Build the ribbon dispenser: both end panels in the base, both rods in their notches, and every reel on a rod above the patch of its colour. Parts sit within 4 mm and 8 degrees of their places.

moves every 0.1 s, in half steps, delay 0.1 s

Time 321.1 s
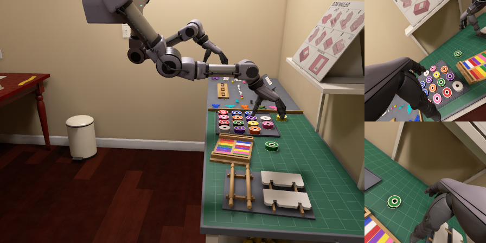C522 R590616557500600500600500491096t515488623i526605624m505606625r484606622l460602603e487556536 L540585645500600500400500509096t515512623i526395624m505394625r484394622l460398603e442568656

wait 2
Lr501511501l501502501
Lr504542494l505524507
Lr505563467l511553495
Lr503550447l512560467
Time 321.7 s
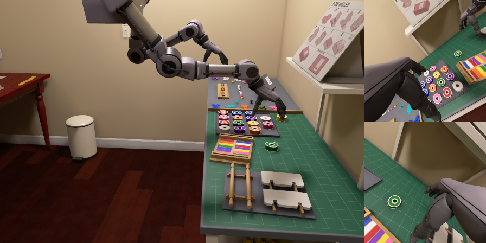C522 R590616557500600500600500491096t515488623i526605624m505606625r484606622l460602603e487556536 L540585645500600500400500509096t515512623i526395624m505394625r487424620l464414609e442568656

Lr501521458l507537454
Lr500503480l501510466
Lr500501493l499498485
Lr500500495l500499494
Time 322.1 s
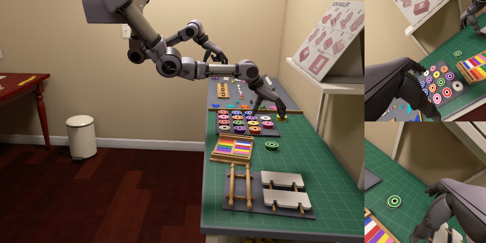C522 R590616557500600500600500491096t515488623i526605624m505606625r484606622l460602603e487556536 L540585645500600500400500509096t515512623i526395624m505394625r489460571l473463566e442568656

hold
Rr501490501l500498501
Rr504458494l505476507
Rr505437467l511447495
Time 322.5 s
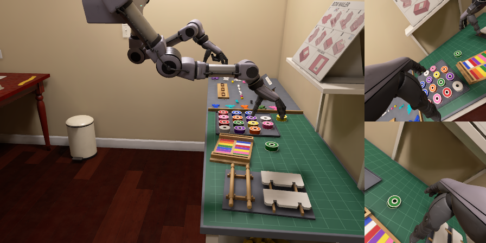C522 R590616557500600500600500491096t515488623i526605624m505606625r485599623l461600604e487556536 L540585645500600500400500509096t515512623i526395624m505394625r489460566l473462560e442568656

Rr503450447l512440467
Rr501479458l507463454
Rr500497480l501490466
Rr500499493l499502485
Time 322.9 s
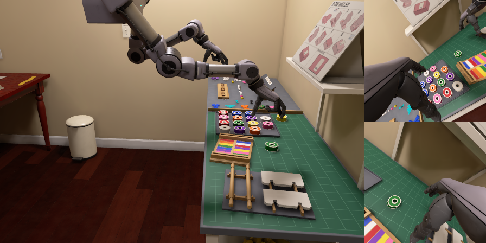C522 R590616557500600500600500491096t515488623i526605624m505606625r489540572l473536570e487556536 L540585645500600500400500509096t515512623i526395624m505394625r489460566l473462560e442568656

Rr500500495l500501494
B502497496
B505489487
B511478474
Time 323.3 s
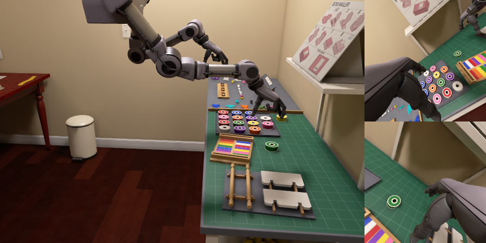C522 R590616557500600500600500490096t515488623i526605624m505606625r489540567l473538560e487556535 L540585644500600500400500510096t515512623i526395624m505394625r489460566l473462560e442568656

B516466461
B520456449
B523448440
B525442433
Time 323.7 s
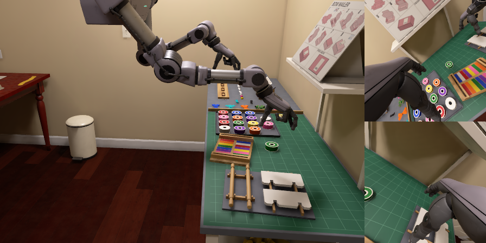C522 R592616521500600500598500478096t515488623i526605624m505606625r489540566l473538560e487556517 L553584615500600500402500522096t515512623i526395624m505394625r489460566l473462560e455568642

B527438429
B527436427
B526438428
B524443433
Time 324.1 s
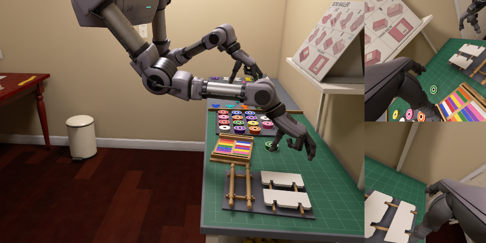C522 R585616464500600500591500459096t515488623i526605624m505606625r489540566l473538560e482556482 L567584563500600500409500541096t515512623i526395624m505394625r489460566l473462560e475568610

B523449440
B520457450
B515467461
B510478475
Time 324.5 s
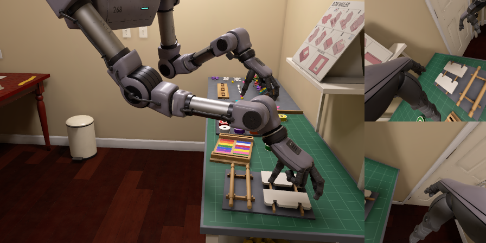C522 R571616419500600500583500445096t515488623i526605624m505606625r489540566l473538560e472556452 L569585520500600500417500555096t515512623i526395624m505394625r489460566l473462560e488568580

B505489487
hold
hold
hold
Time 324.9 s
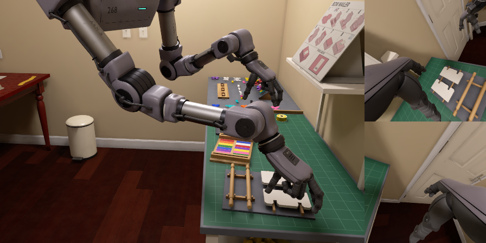C522 R567616411500600500581500442096t515488623i526605624m505606625r489540566l473538560e468556444 L569585512500600500419500558096t515512623i526395624m505394625r489460566l473462560e490568571

hold
hold
hold
hold
R500506500 L500506500
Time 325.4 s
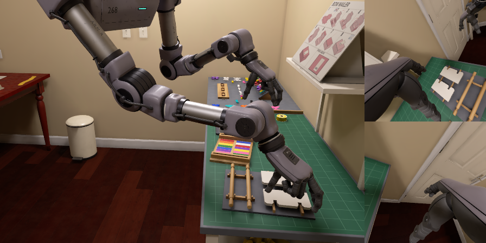C522 R567616411500600500581500442096t515488623i526605624m505606625r489540566l473538560e468556445 L569585512500600500419500558096t515512623i526395624m505394625r489460566l473462560e490568572

R500516500e500516500 L500516500e500516500
R500530500e500534500 L500530500e502534500
R500544500e500546500 L500542500e502546500
R500552500e500544498 L500552500e496546498
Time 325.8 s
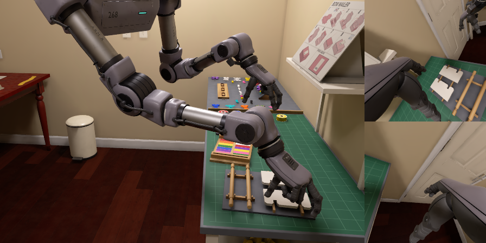C522 R567621411500600500581500442096t515488623i526605624m505606625r489540566l473538560e468559445 L569589512500600500419500558096t515512623i526395624m505394625r489460566l473462560e490571571

R500556500e502544498 L500556500e494546499
R500550500e500544498 L500550500e496544500
R500542500e500544500 L500542500e500544500
R500540500e500544500 L500542500e500544500
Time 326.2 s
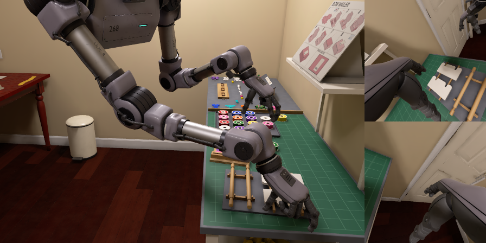C522 R567630411500600500581500442096t515488623i526605624m505606625r489540566l473538560e468568444 L569599512500600500419500558096t515512623i526395624m505394625r489460566l473462560e489580571

R500542500e500544500 L500542500e500544500
R500544500e500542500 L500544500e500544500
R500542500e500542500 L500542500e500542500
R500544500e500544500 L500542500e500544500
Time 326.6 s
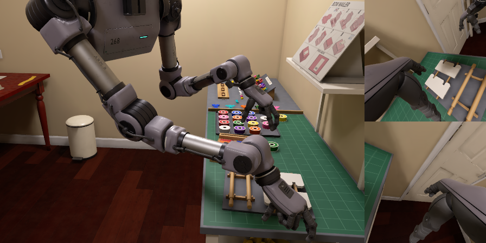C522 R567640411500600500581500442096t515488623i526605624m505606625r489540566l473538560e468577444 L569609512500600500419500558096t515512623i526395624m505394625r489460566l473462560e489589571

R500542500e500544500 L500540500e500544500
R500542500e500544500 L500542500e500544500
R500536500e498544502 L500538500e502542500
R500526500e498540504 L500526500e506538501
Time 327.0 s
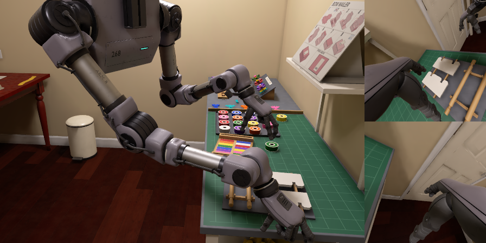C522 R567649411500600500581500442096t515488623i526605624m505606625r489540566l473538560e468586444 L569617512500600500419500558096t515512623i526395624m505394625r489460566l473462560e489598571

L500512500
hold
hold
hold
